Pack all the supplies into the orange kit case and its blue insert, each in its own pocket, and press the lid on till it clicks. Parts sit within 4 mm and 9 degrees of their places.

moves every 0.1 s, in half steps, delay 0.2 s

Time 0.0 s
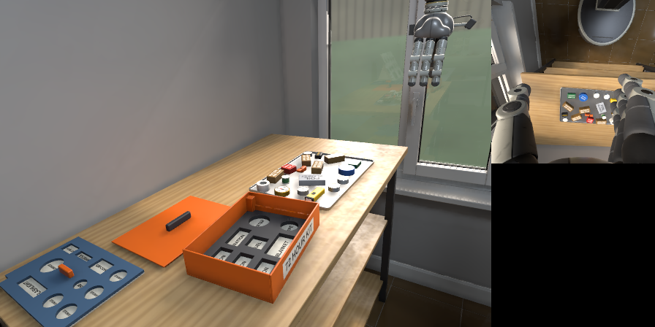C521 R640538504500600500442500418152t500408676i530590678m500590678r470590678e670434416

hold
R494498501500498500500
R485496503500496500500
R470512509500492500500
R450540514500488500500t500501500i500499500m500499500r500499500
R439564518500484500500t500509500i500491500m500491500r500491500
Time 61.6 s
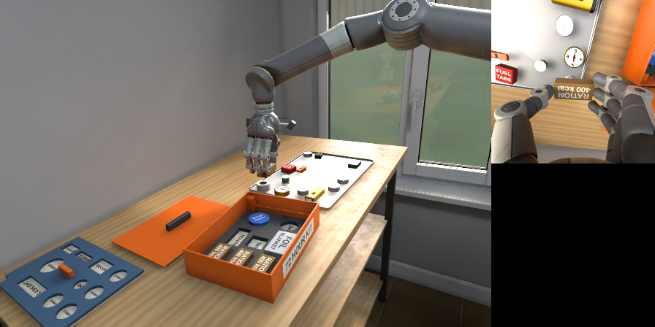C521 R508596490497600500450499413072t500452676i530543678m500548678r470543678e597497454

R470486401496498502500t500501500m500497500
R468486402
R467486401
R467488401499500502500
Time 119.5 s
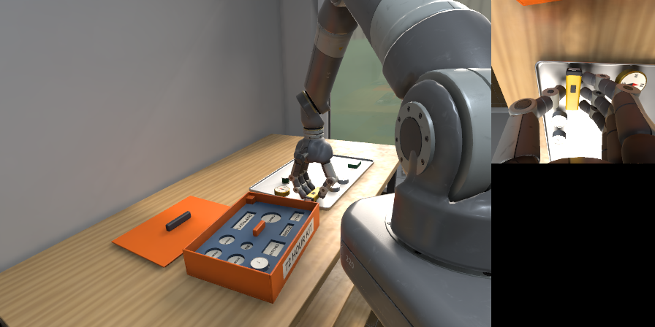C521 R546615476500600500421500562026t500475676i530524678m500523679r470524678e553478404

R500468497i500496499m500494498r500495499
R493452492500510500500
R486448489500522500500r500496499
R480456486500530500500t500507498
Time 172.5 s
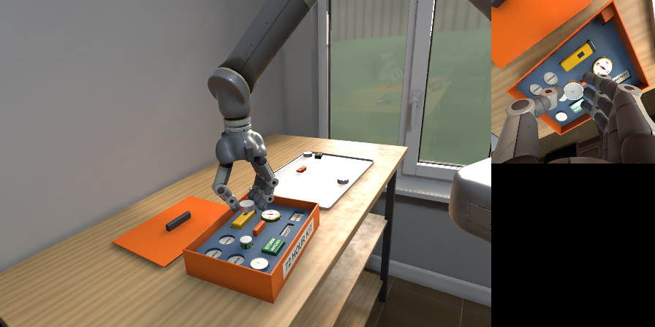C521 R489589416501600502595498532035t500471676i530525678m500529679r470527678e557459381

R444516442500516500500
R456524456500512500500
R472530475502508501500
R487528487
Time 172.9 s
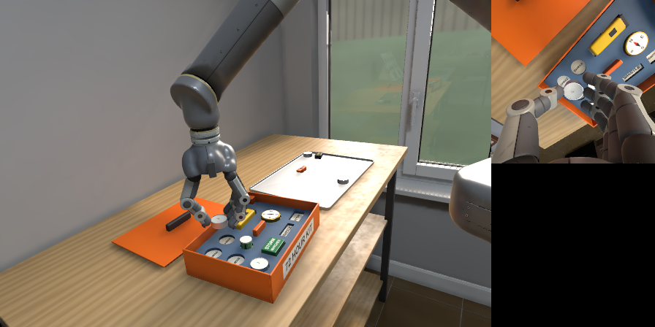C521 R475592402502600502598498518035t500471676i530525678m500529679r470527678e548465374

R498516496
R500504500499500502500
R500500500
hold
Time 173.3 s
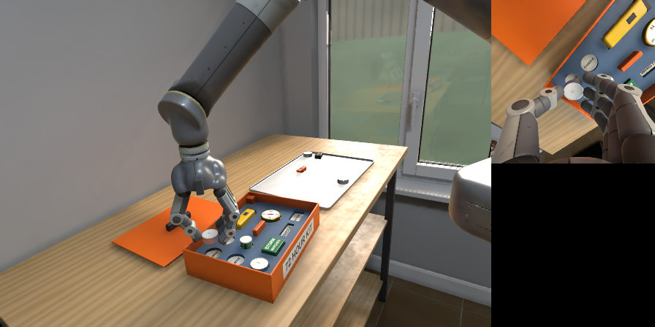C521 R472597400502600503599498515035t500471676i530525678m500529679r470527678e546467373

hold
hold
hold
R502512501497500500500
R503526503493500502500
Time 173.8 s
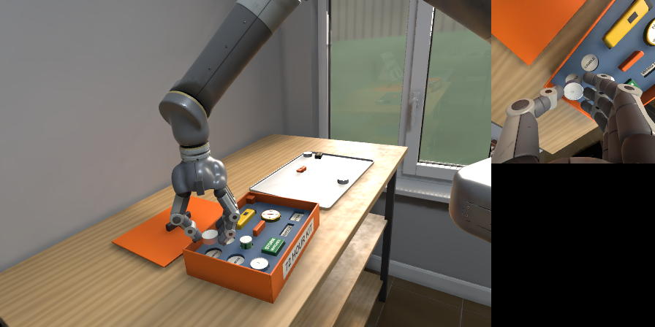C521 R472597400501600503599498515035t500471676i530525678m500529679r470527678e546467374

R503534503e494516521
R502536501e492518514
R500528497
R500516500
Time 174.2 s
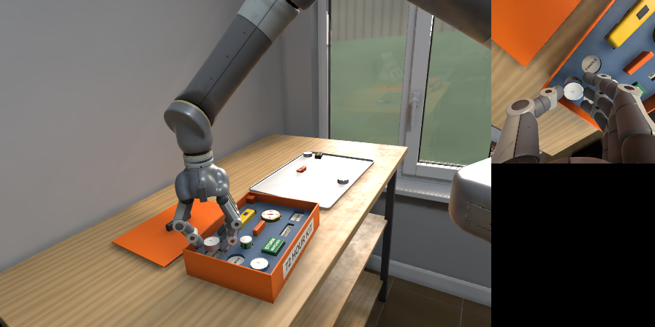C521 R473604400500600500599500515035t500471676i530525678m500529679r470527678e544471377

R502508501
hold
hold
hold
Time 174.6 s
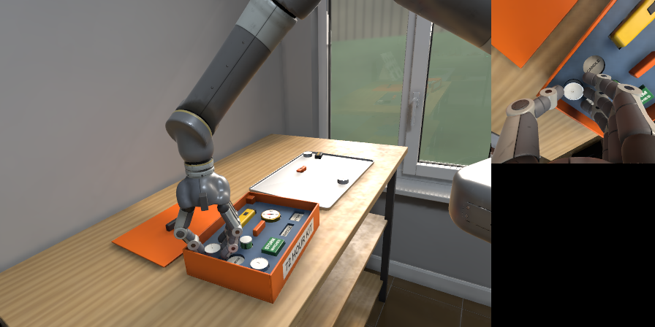C521 R473606400500600500599500515035t500471676i530525678m500529679r470527678e544472377

Rt500501500m500498499
Rt500501500m500499500
Rt500498500i500502500m500502500r500502500
Rt500497500i500503500m500503500r500503500
Rt500496500i500505500m500504500r500505500
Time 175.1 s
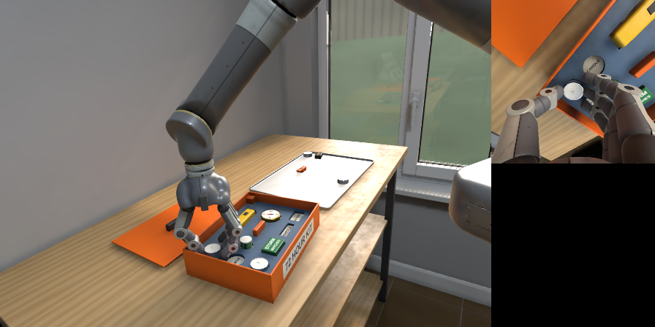C521 R473606400500600500599500515035t500470676i530525678m500529679r470527678e544472377

Rt500496500i500505500r500503500
Rr500502500
Rm500500499
R502494501i500501500
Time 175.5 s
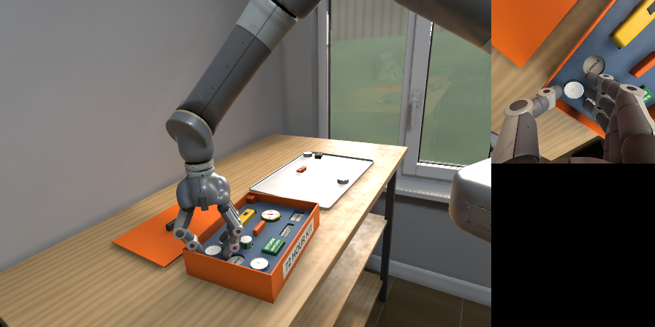C521 R473606400500600500599500515044t500466676i530531678m500533679r470531678e544472377

R505480504
R519468518500496500500r500501500
R538462539500488500500
R553466556500484500500
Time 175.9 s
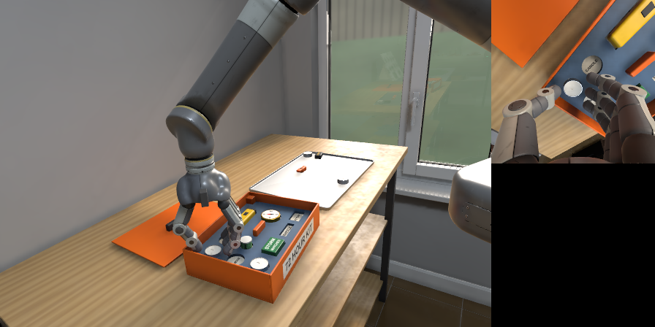C521 R475602402500600500599500517044t500465676i530532678m500533678r470532678e546469378

R564478567500480500500
R570488572500478500500
R575494573498478499500m500499500
R575498573498478499500
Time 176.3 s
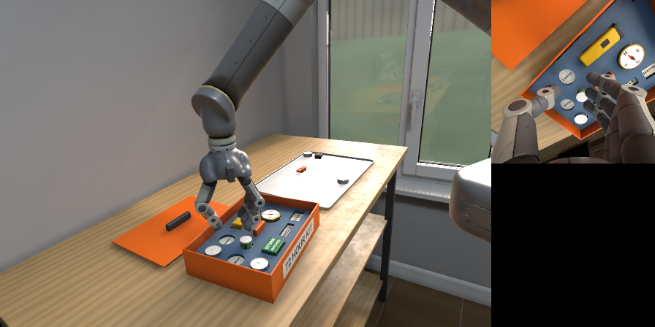C521 R488597416500600500595500531044t500465676i530532678m500533678r470533678e556462385

R572500573501478498500e542486547
R572502573501480498500
R572502573500480500500
R572500573500478500500
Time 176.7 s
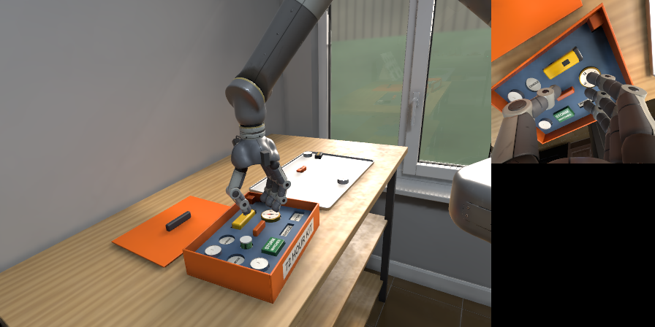C521 R505597432500600500588500547043t500465676i530532678m500532678r470533678e565458395

R573500572500478500500
R575502573500478500500
R573502575500478500500
R572500573500480500500
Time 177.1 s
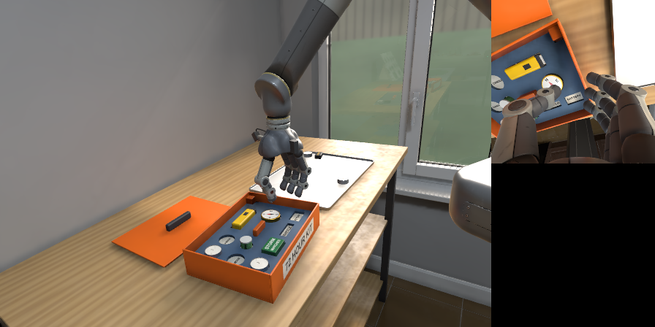C521 R522597448500600500579500561043t500465676i530532678m500532678r470533678e575457404

R572500573501480498500
R573502572501478498500
R573502572498478499500
R572502573500480500500e549512542
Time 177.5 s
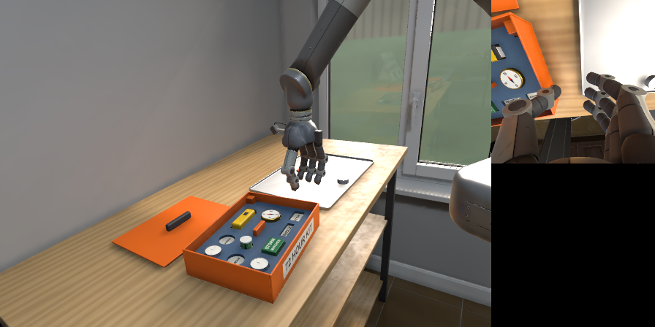C521 R538597464500600500567500574043t500465676i530532678m500532678r470533678e584458412

R572500573500480500500
R575502573500478500500r500499500
R572504573500478500500
R572508573501478498500
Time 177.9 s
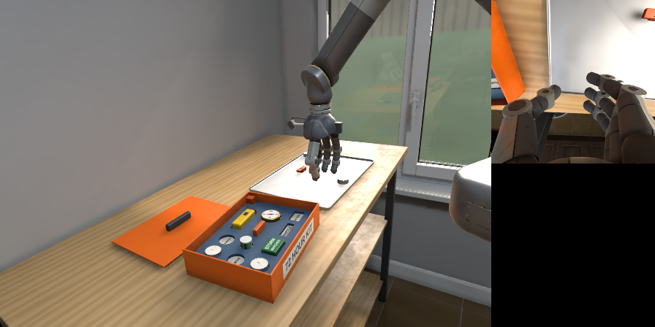C521 R555598480500600500554500584043t500465676i530532678m500532678r470532678e595461421

R570514572503480500500
R562522563502482501500
R551530551500486500500
R535534536500490500500
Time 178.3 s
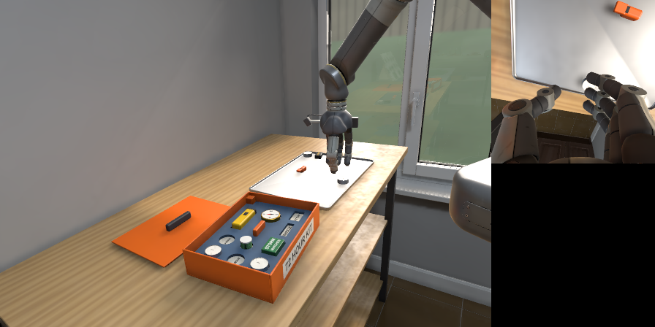C521 R570601496500600500540500592043t500465676i530532678m500532678r470532678e604467429

R518532519501494498500
R508524506
hold
R498502499502500501500
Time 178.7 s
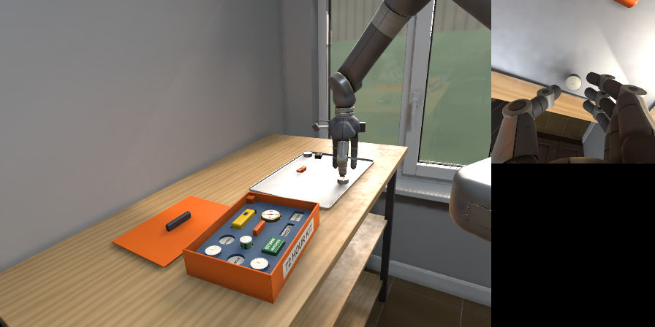C521 R575608501500600500535500594043t500465676i530532678m500532678r470532678e605473434

hold
R500500500
hold
hold
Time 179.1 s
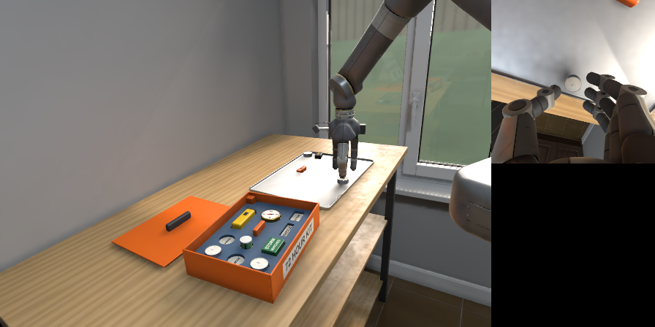C521 R575608501500600500535500594043t500465676i530532678m500532678r470532678e606473434

R500508500
R500518500
R500524500
R500524500
R500520500
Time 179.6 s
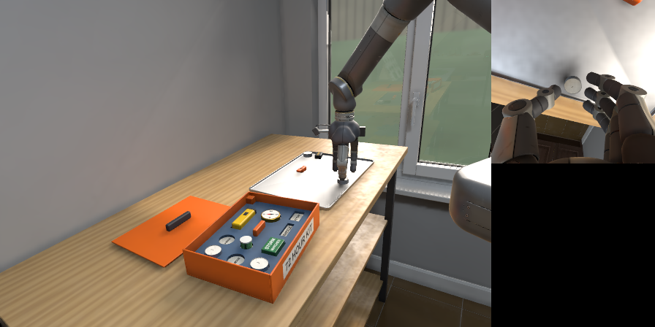C521 R575612501500600500535500594043t500465676i530532678m500532678r470532678e605475435

R500516500
R500510500
hold
hold
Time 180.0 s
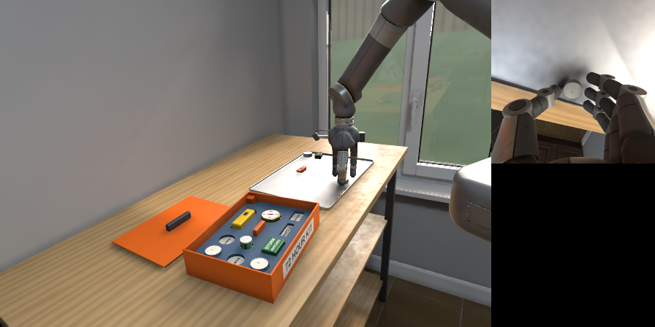C521 R575615501500600500535500594043t500465676i530532678m500532678r470532678e605477436

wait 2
R502502501t500506499i500496500m500496500r500496500
hold
R500502500t500505500i500496500m500496500r500496500
Rt500502500i500499500m500499500r500499500
Rt500506498i500498499m500497499r500498499
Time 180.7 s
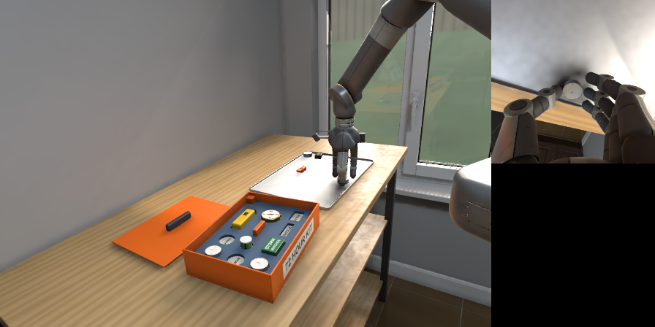C521 R575616501500600500535500594036t500469676i530529678m500529678r470529678e605478436

R501498498t500510497i500496499m500495499r500496499
R500484497
R493466492500502500500i500497500m500493499r500497500e506478487
R479448475500510500500t500506499m500491498r500498500e497462475
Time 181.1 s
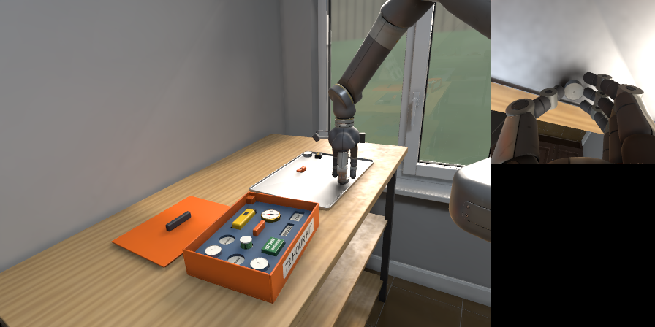C521 R575614501500600500535500594033t500473675i530525677m500530678r470525677e605477436

R464442455498518499500t500504499m500492498
R448448434498524499500t500502500m500493499r500500501
R438462421500528500500t500501500i500501501r500501501
R434476419500532500500i500502501m500494499r500502501
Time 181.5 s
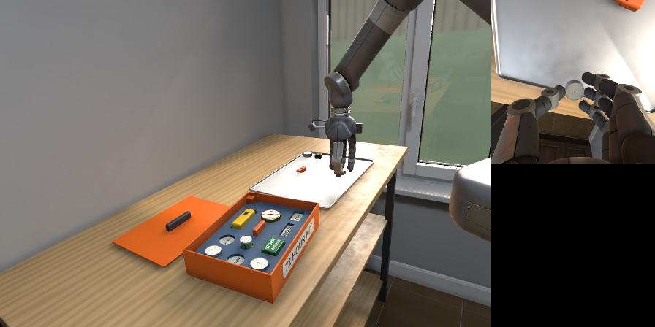C521 R568603492500600500546500589034t500474675i530524677m500531679r470523677e601466428

R433486418497532500500t500501500m500495499
R431490416497532500500t500501500i500502500r500502500
R433490418500532500500t500499500m500496499
R433490415498530499500
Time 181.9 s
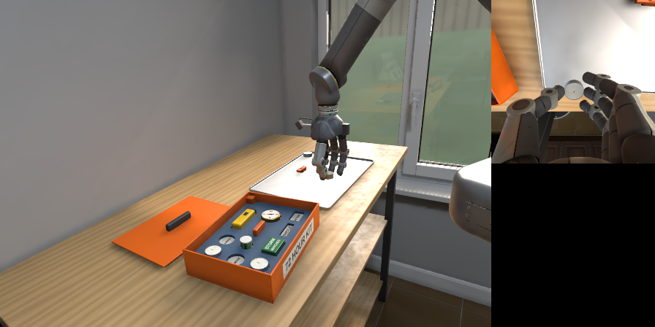C521 R552599473500600500567500574034t500472676i530525678m500530679r470525678e591458417

R433492415497530500500r500501500e463484457
R431492416499532502500t500502500m500496499e466484457
R433492418500532500500t500503499r500499500e464486453
R431490416500532500500t500504499i500499500m500496499
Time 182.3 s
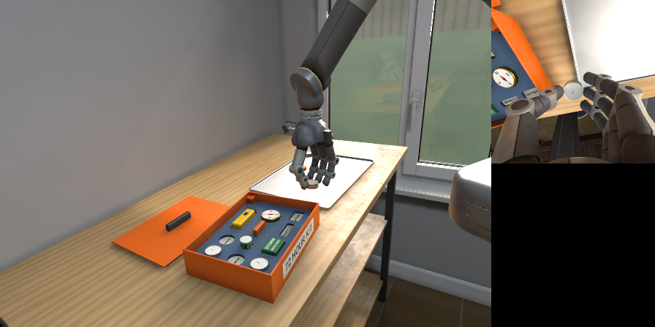C521 R537597454499600499583501555035t500470676i530526678m500529678r470526678e582454406

R433492415497532500500
R433492415499532502500
R433492418500532500500t500503500
R431490416500532500500t500502500m500497499r500501500
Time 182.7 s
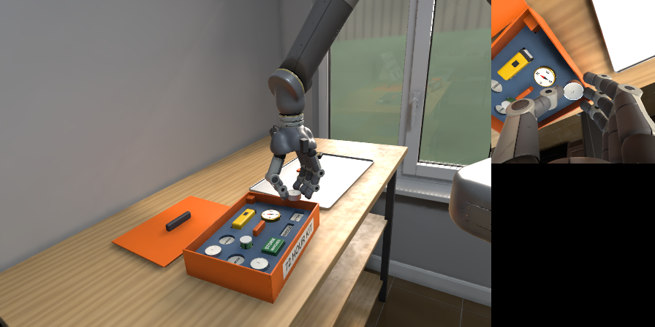C521 R521595436499600499594501533034t500471676i530526678m500529678r470525678e574452395

R431490416500532500500i500501500
R433492415500530500500t500501499
R433492415499530502500
R433496415499532502500e470508455
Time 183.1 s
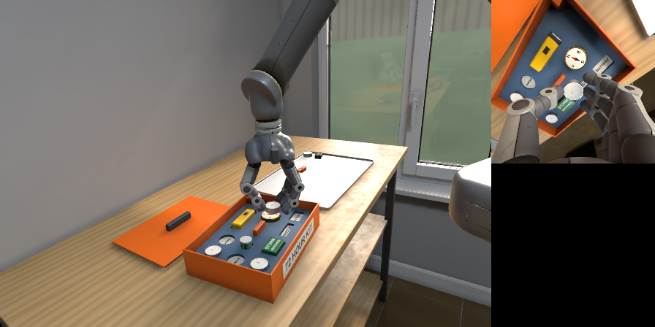C521 R506593417499600500600501509035t500471676i530526678m500529678r470526678e565452383

R434498419500532500500t500503499e467512455
R443506428500528500500t500504499i500499500m500496499r500499500e467516458
R449512439502522501500t500505499
R467518458502516501500m500495499
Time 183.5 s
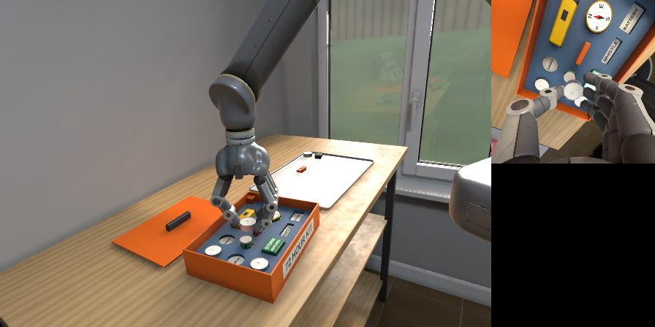C521 R491593399499600500599501485034t500471676i530526678m500528678r470526678e558455373

R483520476499508502500i500499500e477516474
R493514492499504502500t500503499m500496499
Rt500502500
Ri500501500
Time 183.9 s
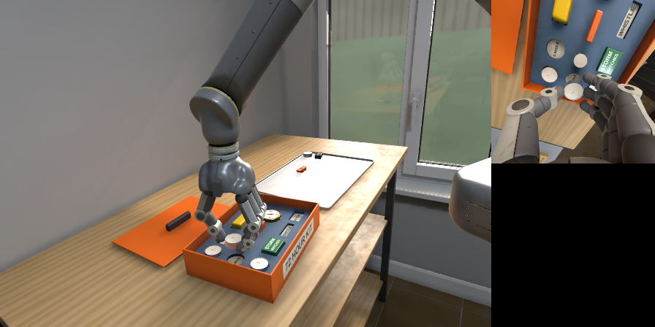C521 R486597393499600500597501476034t500472676i530525678m500529678r470525678e552458367

Rm500496499r500501500
R500500500t500502499m500497499
hold
hold
Rt500502500m500496499
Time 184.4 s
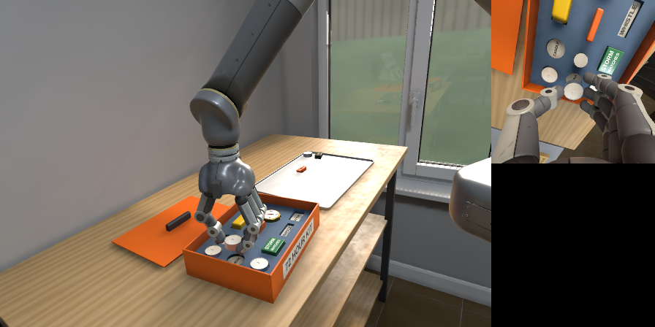C521 R486597393498600500597502476034t500471676i530526678m500529678r470526678e553458367

Rt500503500r500499500
Ri500499500m500495499
R500502500t500503499
R502512501m500496499
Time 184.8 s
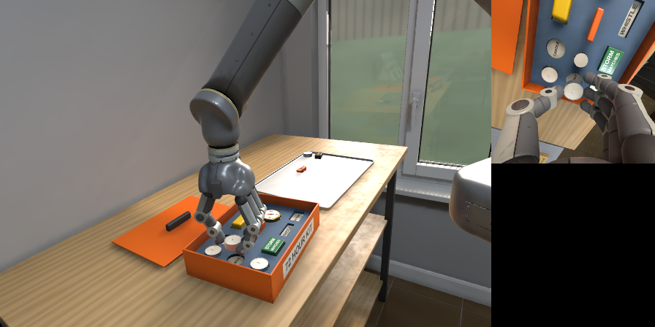C521 R486597393498600500597502476034t500471676i530526678m500529678r470526678e553458367

R502524501t500502499i500501500e487514494
R503532500t500501500m500497500r500501500e480518489
R501534498e481520492
R500526500e486516499
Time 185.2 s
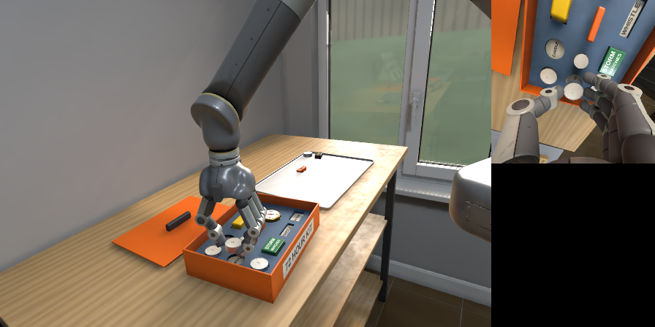C521 R486601393498600500597502476034t500471676i530526678m500529678r470525678e550461366

R502518501e492510501
Rm500497499e496504502
R500502500
hold
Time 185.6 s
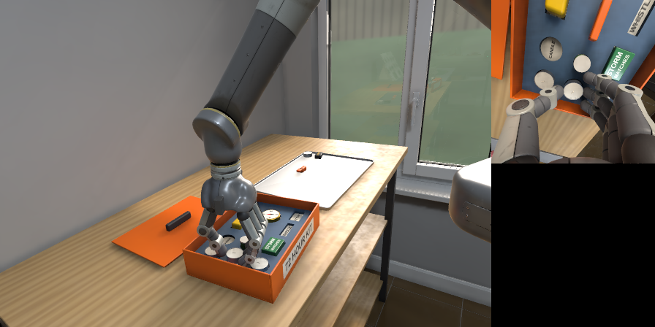C521 R486606393498600500597502476035t500470676i530526678m500528679r470526678e548463366

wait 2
Rt500501500m500499500
Rt500501500m500500501
Rt500498500i500502500m500502500r500502500
Rt500497500i500503500m500503500r500503500
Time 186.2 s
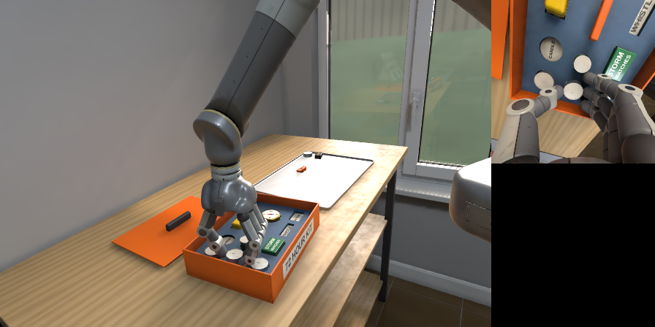C521 R486606393498600500597502476035t500470676i530526678m500529679r470526678e548463366

Rt500495500i500505500m500504499r500505500
hold
Rr500503500
Rt500497500
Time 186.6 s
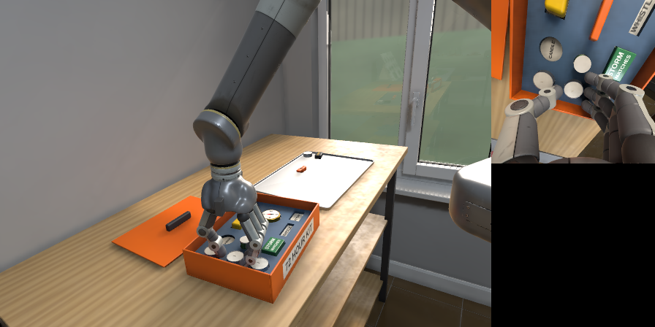C521 R486606393498600500597502476042t500467676i530530678m500532678r470530678e548463366

R502494501
R502480504t500497500
R508462519500502500500
R519450544500504500500t500500499m500499500
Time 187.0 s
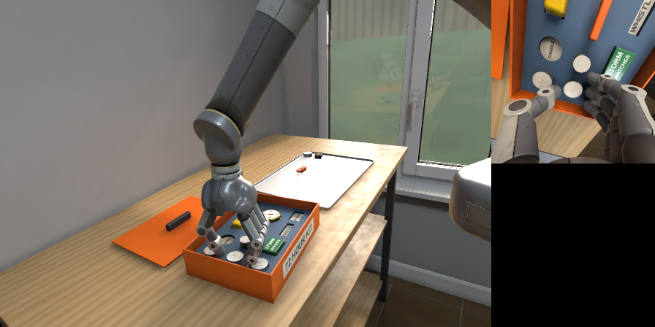C521 R486605393498600500597502476045t500465676i530532678m500533678r470532678e549462366

R530454568500506500500t500510500i500492500m500491500r500492500
R535468584498508499500t500512500i500489500m500488500r500489500
R539486595498508499500t500505500i500499500m500498500r500499500
R540498600501508498500t500506498i500497499m500497499r500497499
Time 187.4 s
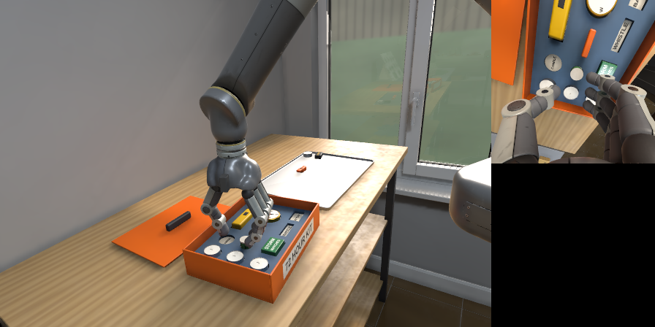C521 R491595404498600501596502473037t500468676i530528678m500529678r470528678e555457371

R540502600501508498500t500504500i500497500m500496500r500497500
R539504598500508500500t500505499i500497500m500496500r500497500
R540508600500510500500t500511497i500495499m500494499r500494499
R540508600500510500500t500501500i500498500m500499500r500498500e510516557
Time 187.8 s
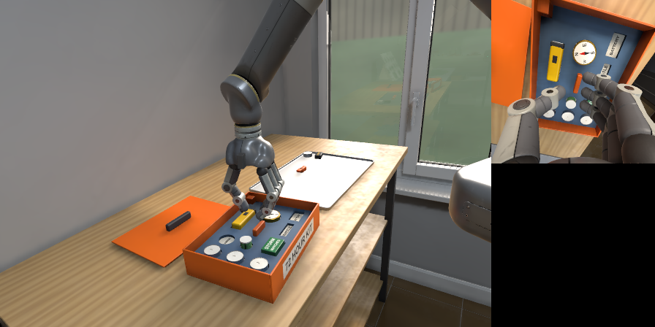C521 R500594426499600500594501467024t500475675i530523678m500523678r470523678e557458381

R542506598500508500500t500502500m500498500r500498500
R540506600500508500500t500496502m500501501r500501501
R539506598500510500500
R539508598500510500500
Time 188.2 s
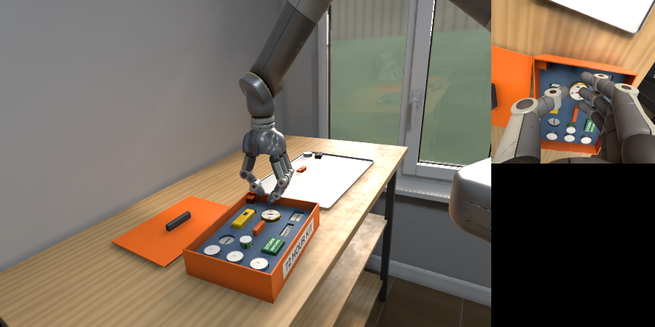C521 R510596449499600500592501460017t500480675i530521678m500520678r470520678e559463394

R542508598500508500500
R542506598502508501500
R539506598502508501500
R539506598501510498500
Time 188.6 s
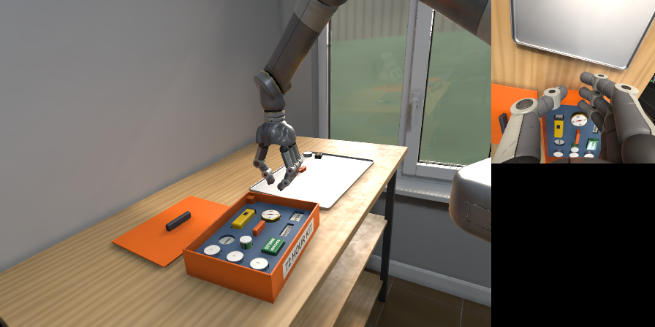C521 R519598471499600499589500454021t500477676i530521678m500521678r470521678e562469406

R540508600501510498500
R540508600500508500500
R542506598502508501500
R542506598502508501500
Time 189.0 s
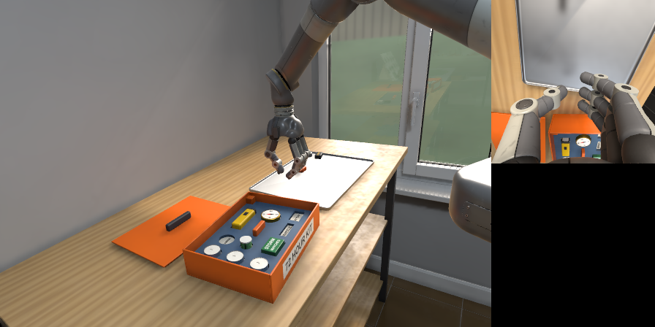C521 R528599492500600499585499448021t500477676i530521678m500521678r470521678e565480418

R539510598502508501500
R539514598502510501500
R536518589500508500500
R531522576502506501500
